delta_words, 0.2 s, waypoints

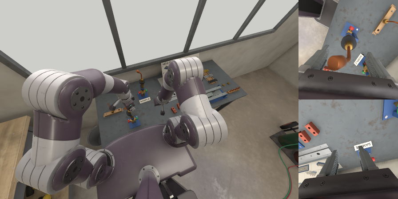R 73 707 374, -7 96 29, -98 0 -22, 51. L -132 608 290, 0 100 -1, -61 1 79, 94. Base. Camera 1725, 0 86 50, 100 0 0

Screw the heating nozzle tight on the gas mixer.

R right 0 L left 2 down 1 away 1 ccw 27
